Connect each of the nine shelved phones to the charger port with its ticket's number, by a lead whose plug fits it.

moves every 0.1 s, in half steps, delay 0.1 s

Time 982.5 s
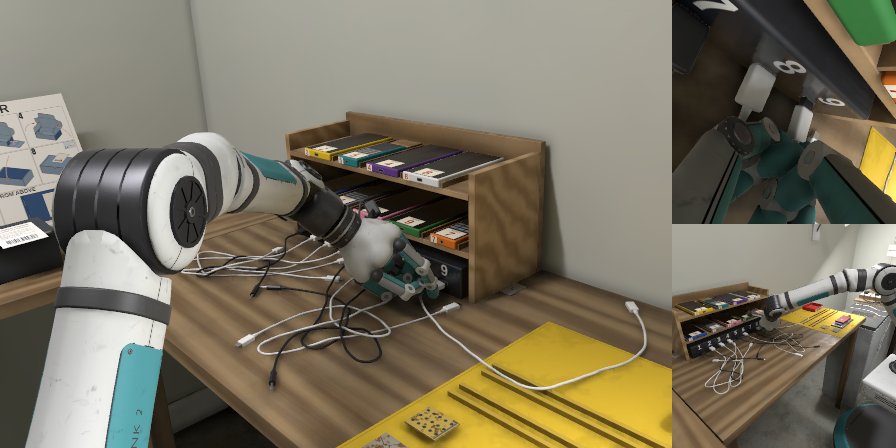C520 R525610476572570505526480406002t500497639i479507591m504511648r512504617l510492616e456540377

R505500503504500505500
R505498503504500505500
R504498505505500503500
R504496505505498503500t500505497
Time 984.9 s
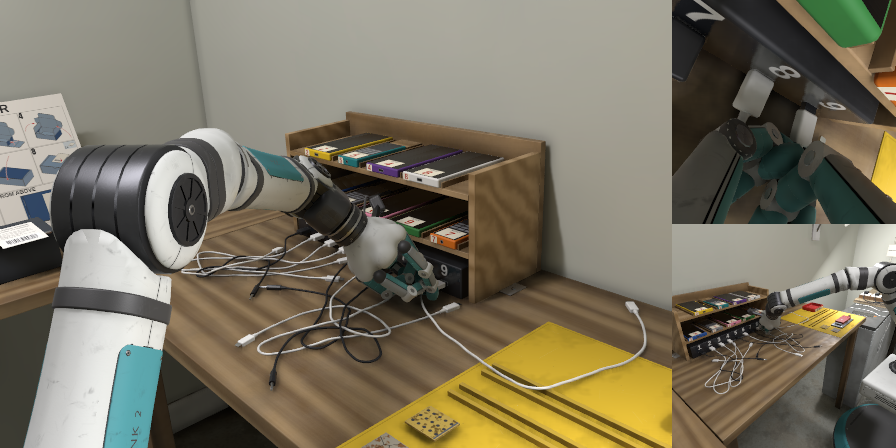C520 R525611477568573510527488405001t500500637i479508590m501512647r512504617l510493616e457539376

R504496500503500502500t500499500r500497498l501502498
R504494500506500506500m502497500
R505494498510500508500t500500501
R505494498510500506500
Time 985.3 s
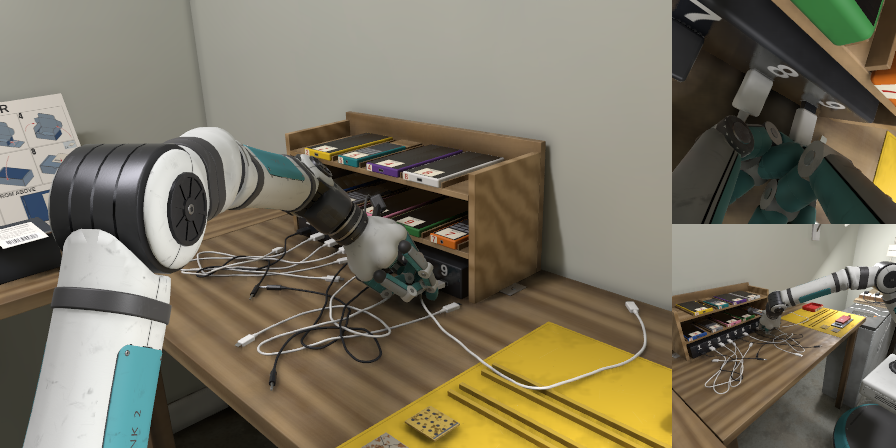C520 R525610477566574511527490404001t500499637i479508590m501512647r512504617l510493616e457538375

R505496498509500505500
R504496500508498507500
R504496500508498507500
R505496498508500507500
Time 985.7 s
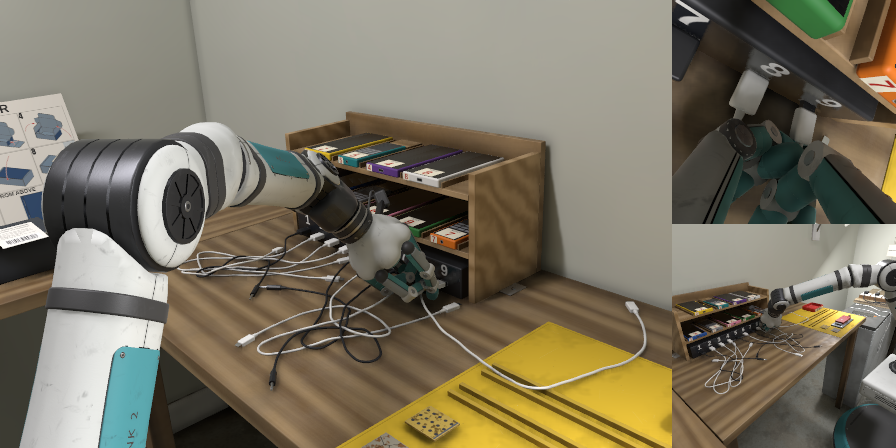C520 R525610477562577517528498404001t500499638i479507591m502512648r512504617l510493616e457536372

hold
R503496499503500502500
hold
R504498500
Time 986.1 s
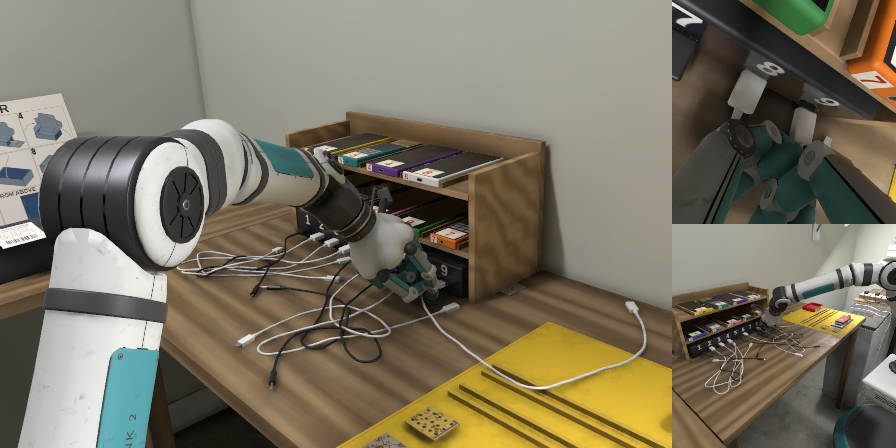C520 R525610477560578519528502404001t500499638i479507591m502512648r512504617l510493616e457536371

R504498500t500498501m501501500
Rm502500500
Rt500498501
Rt500498501
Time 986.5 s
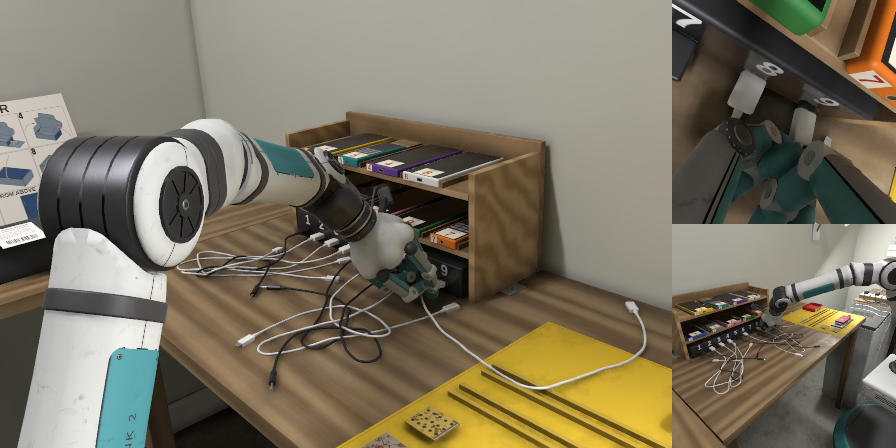C520 R525610477560578519528502404001t500499638i479507591m502512647r512504617l510493616e457536371

hold
Rt500498501
hold
hold
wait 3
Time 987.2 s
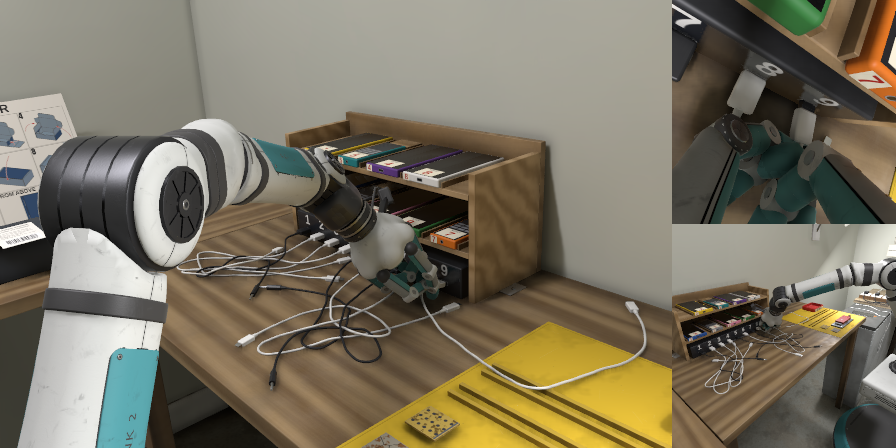C520 R525610477560578519528502404002t500498637i479507591m502512647r512504617l510493616e457536371

Rl501502498
Rt500498500m502500500
Rt500498500m502500500
hold
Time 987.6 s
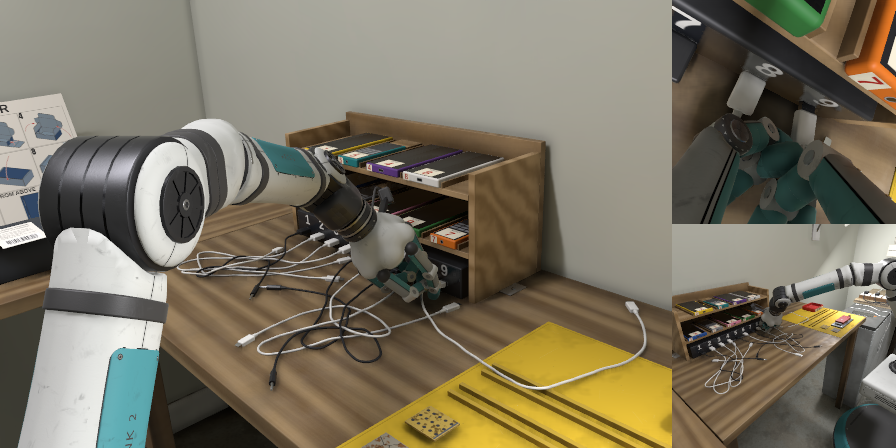C520 R526610477560578519528502404004t500497638i479507591m502514648r512504617l510492616e457536371

hold
Rt500498500m502500500
hold
hold
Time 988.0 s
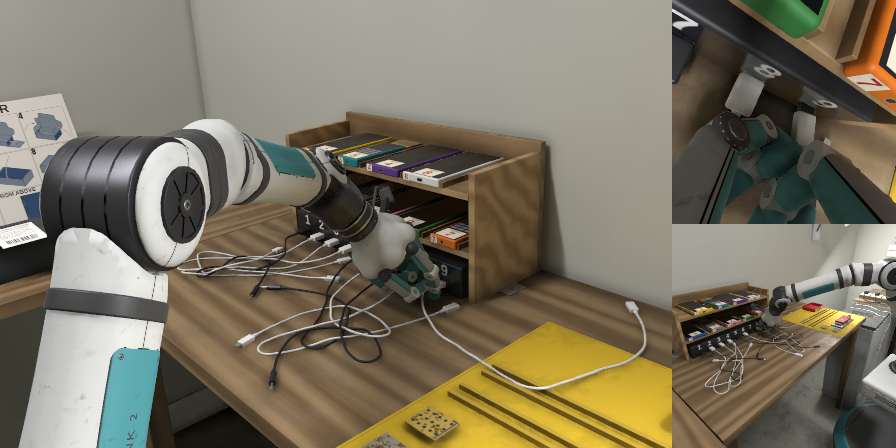C520 R526610477560578519527502404006t500495638i479507591m502515647r512504617l510492616e458536371

Rt500498500l501502498
hold
hold
Rt500498500m501501500
hold
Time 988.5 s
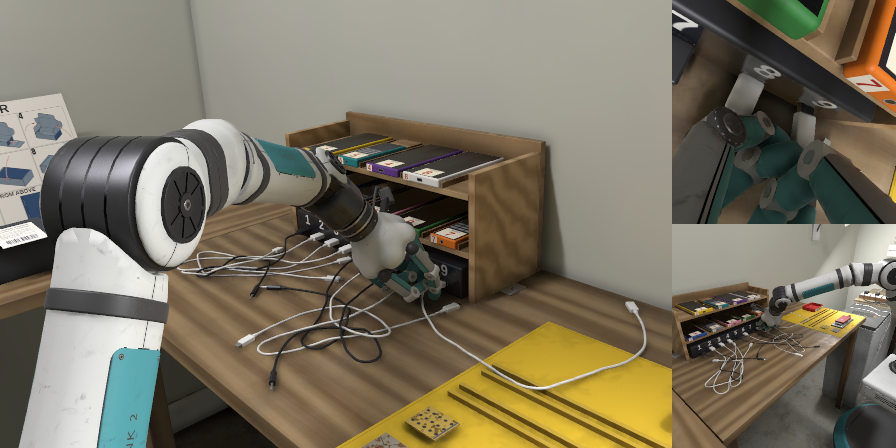C520 R526610477560578519528502404008t500492637i479507591m502516647r512504617l510492616e458536371

Rm502500500
Rt500498500
hold
hold
Rt500498500m502500500
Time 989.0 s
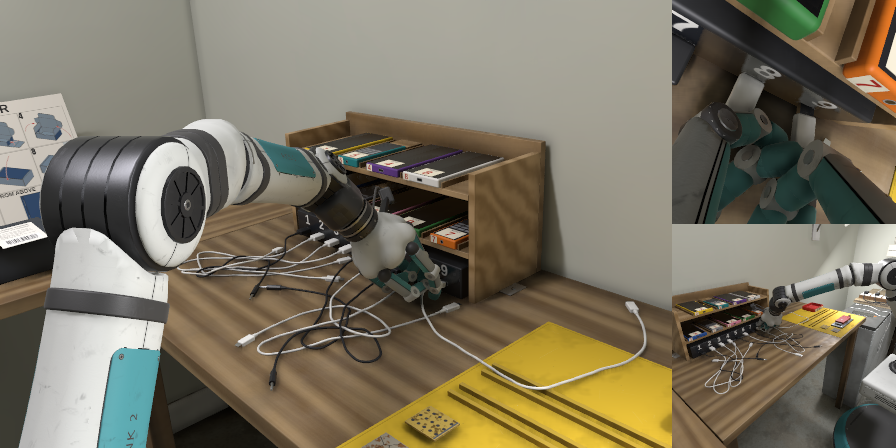C520 R526610477560578519528502404010t500490637i479507591m502516647r512504617l510492616e458536371

hold
hold
Rt500498500m502500500
hold
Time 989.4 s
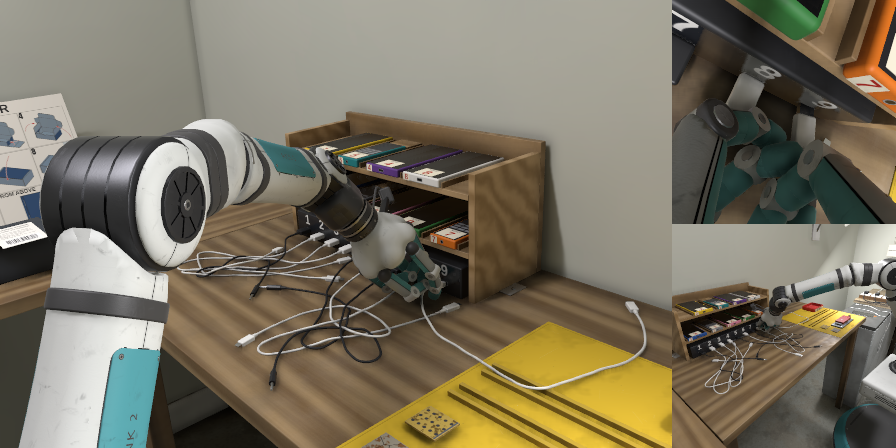C520 R526610477560578519528502404012t500488637i479507591m502516646r512504617l510492616e458536371

hold
Rt500498500m502500500
hold
Rm503500500
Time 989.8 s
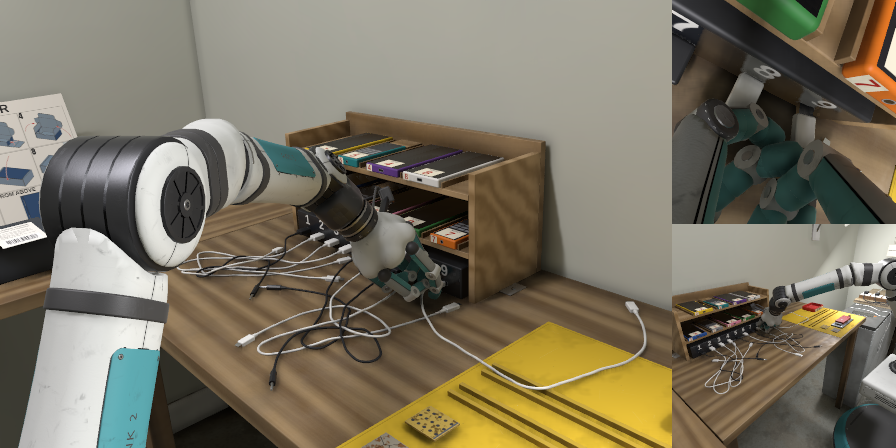C520 R526609477560578519528502404013t500486637i479507591m502517646r512504617l510492616e457536371

R499498497t500492500m506505502r497485486l506513484
R497490494504496505500t500484501m509508504r497485485l506513483
R491480491510492510500t500484501m511511505r497485485
R489472487512490511500t500493499i501499503m510509505l506513484
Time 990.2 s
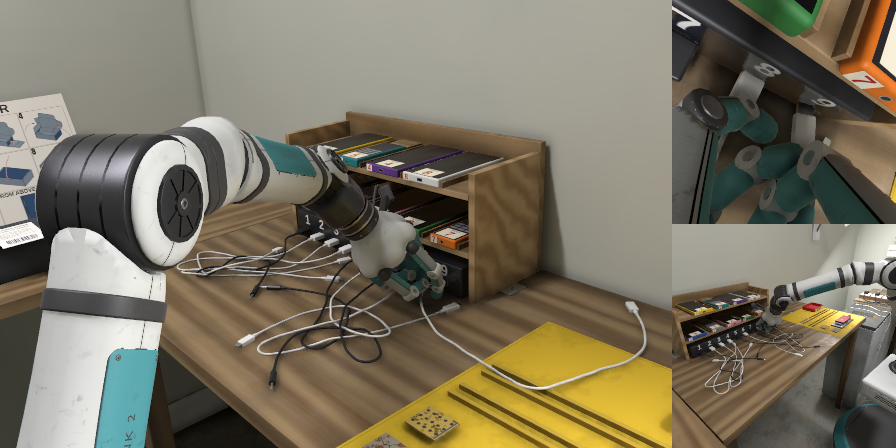C520 R525608476558579522530505405024t500475637i479507590m508522648r511503616l510492615e457535369

R491474488512490511500t500505498m502500501
R496486491t500509499m499494498
R497494496t500508500m498492496
Rm500494497
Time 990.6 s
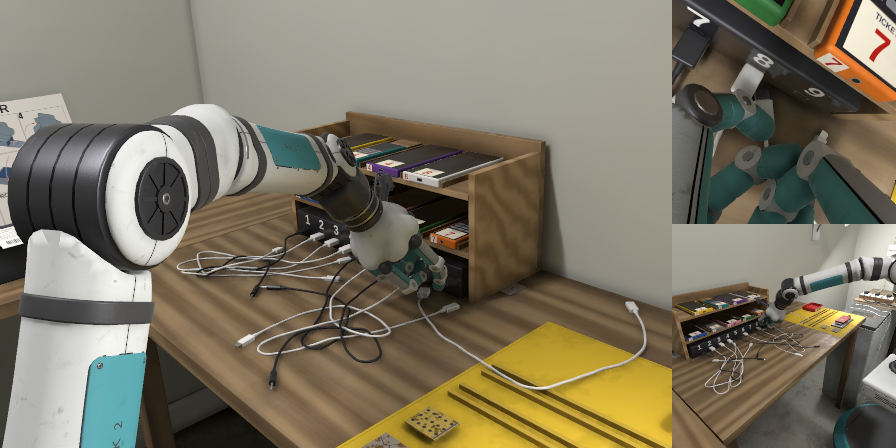C520 R524605475551580530534514407023t500479636i479507590m512522649r511503616l510492615e457532363

Rt500502501
Rt500490502m502500499
Rt500481503
hold
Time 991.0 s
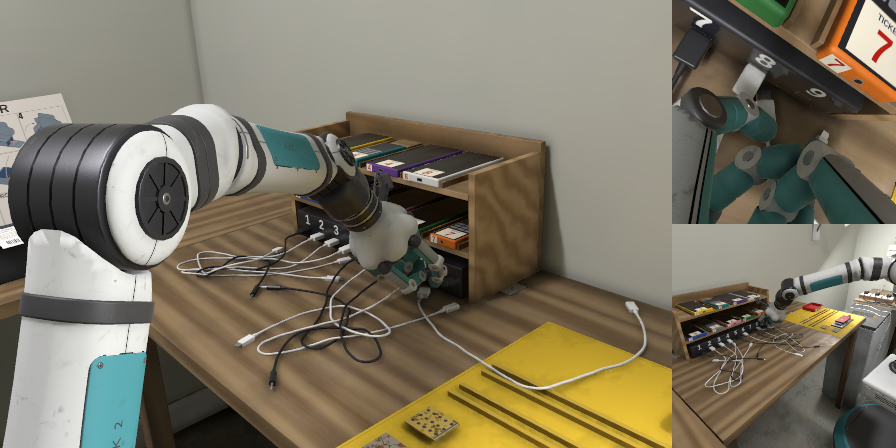C520 R523605475551580530534513407024t500475638i479507590m513519647r511503616l510492615e457532363

hold
Rt500497500
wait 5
Rt500499501
hold
Rt500499501
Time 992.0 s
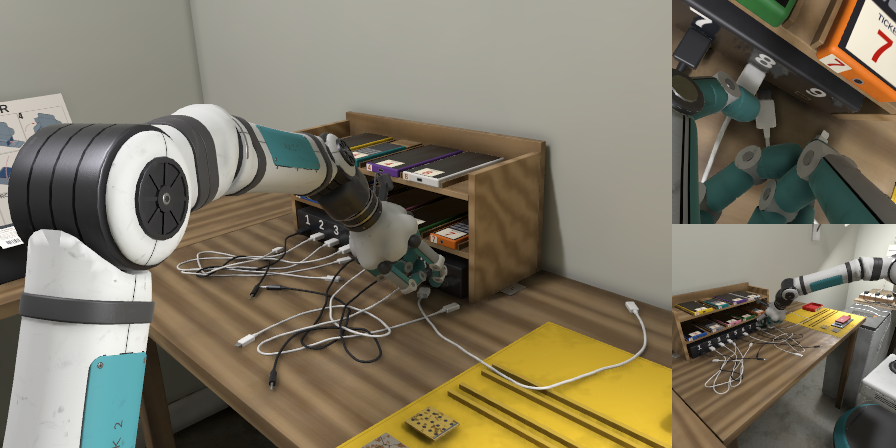C520 R523605475551580530534513407035t500459642i479507590m514520647r511503616l510492615e457532363

Rt500499501
Rt500499501
Rt500499501
Rt500498501
Rt500498501
Rt500498501
Rt500498502
hold
Rt500498502
Rt500510501m498497500
Rt500520502
Rt500520501
Rt500513501
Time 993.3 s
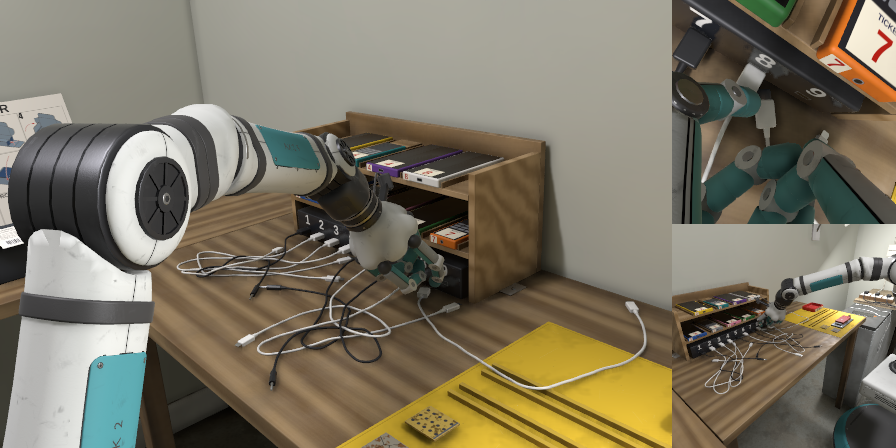C520 R523605475551580530534513407027t500469646i479507590m512518647r511503616l510492615e457532363

hold
Rt500502500
hold
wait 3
Rt500515500m494491500
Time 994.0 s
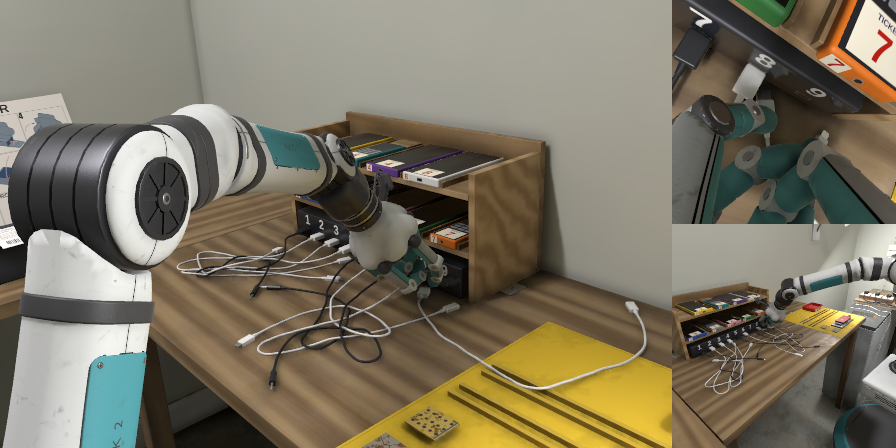C520 R523605475551580530534513407020t500478646i479507590m512517647r511503616l510492615e457532363

hold
hold
Rt500503500m496495500
Rt500501500m498497500
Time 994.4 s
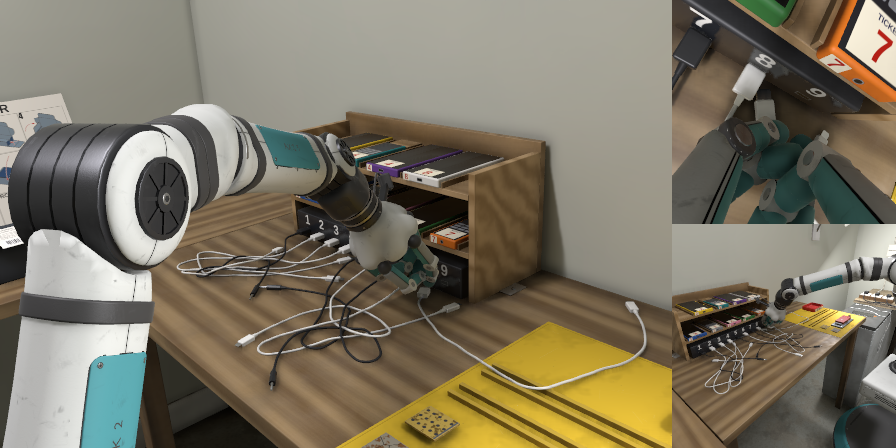C520 R523605475551580530534513407004t500492647i479507590m507509647r511503616l510493615e457532363

Rt500501499
hold
hold
Rt500501499
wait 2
R500500500499492502500
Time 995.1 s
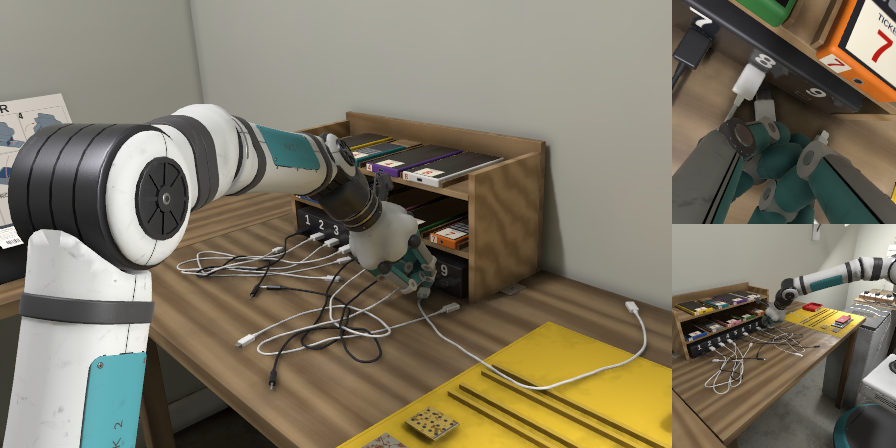C520 R523605475551580530534513407002t500493646i479507590m505507647r511503616l510492615e457532363

R501502503497484505500
R504502505496478507500
R505502507493472508500
R504502509492468510500
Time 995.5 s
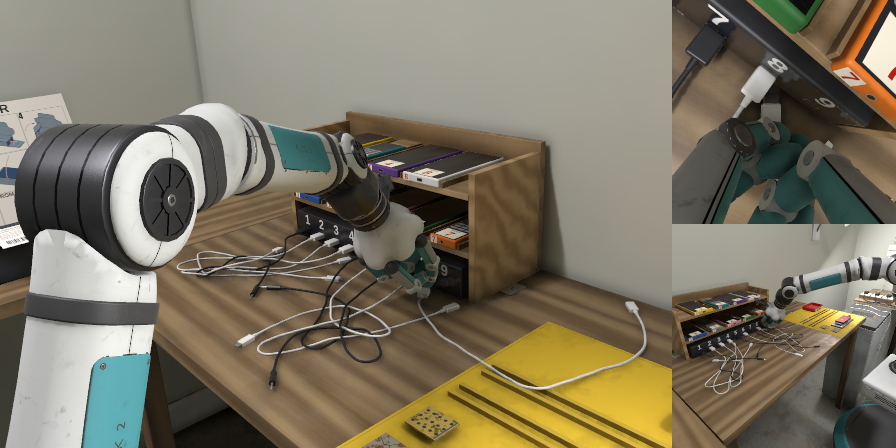C520 R524606477542584535548512413002t500493646i479507590m505507647r511503616l510492615e458532363

R503504511491468509500
R504506509493472505500
R503508506495478504500
R502508501496488503500
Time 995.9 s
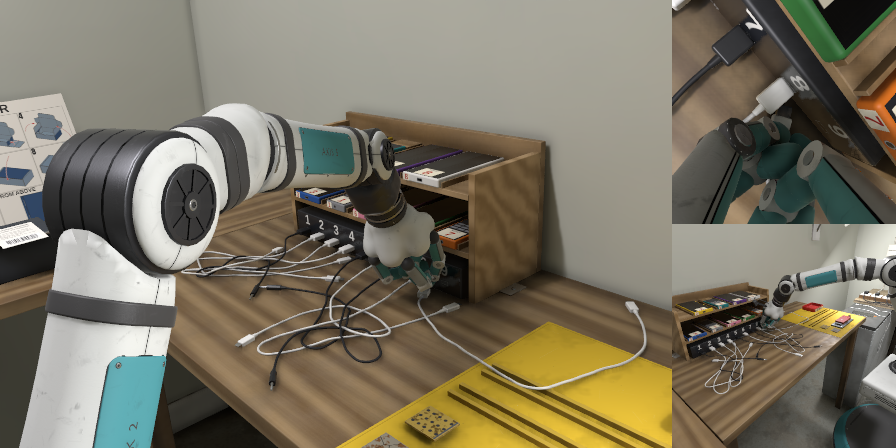C520 R524608479530588537565510424002t500493646i479507590m505507647r511503616l510492615e462534365

R499510497
R496506495
R495502493500502500500
R490502485500508500500t500504496
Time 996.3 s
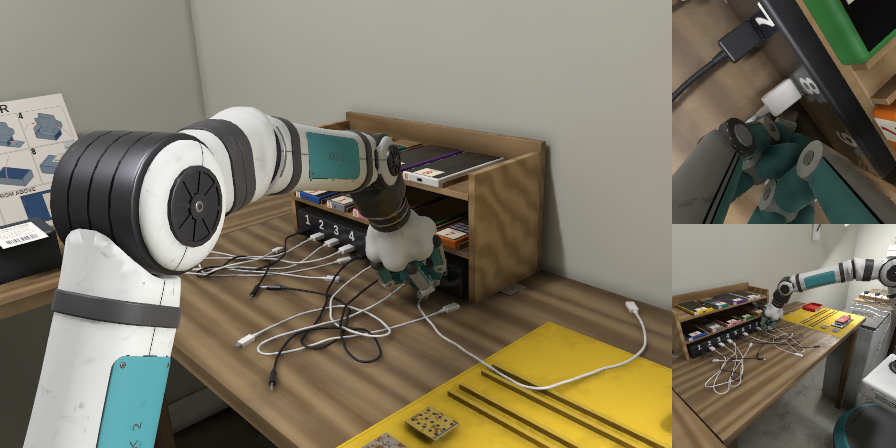C520 R524609479530588537565509425002t500493645i479507590m505507647r511503616l510492615e462534366

R487502479500514500500t500507494m499499499
R484500475500518500500t500507494m498498498
R483498472500518500500t500506494
R485496473500518500500t500501500m499498499
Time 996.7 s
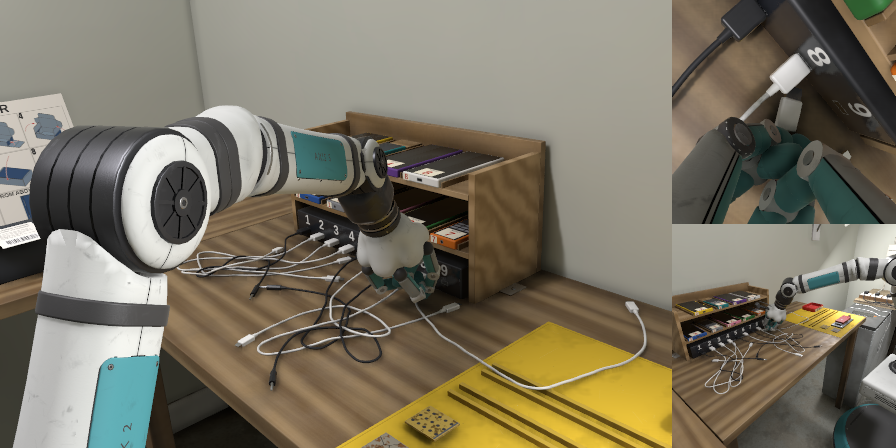C520 R521610475533588534557509419000t500496642i479507590m505508647r511503616l510493615e460533363

R487496479500516500500m500499500
R490492485500510500500
R494486490
R493472487
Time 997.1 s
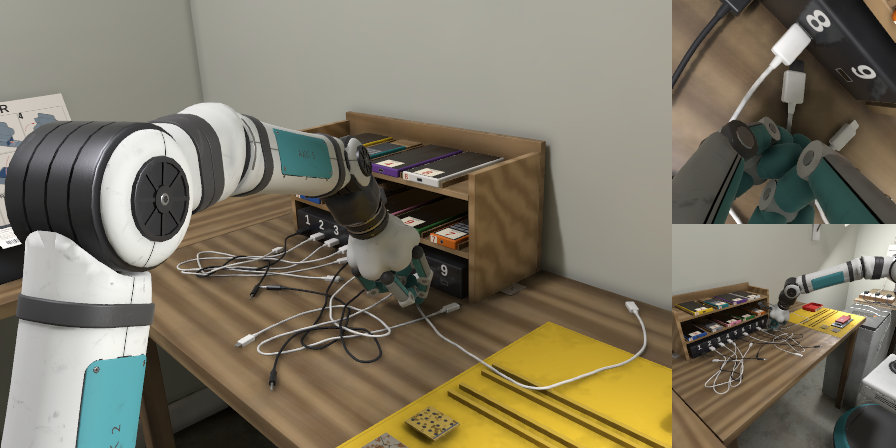C520 R519608471536588530549509414001t500496643i479507590m505508648r511503616l510493615e457531360

R490460481
R488462477t500501500
R488472477
R492484486
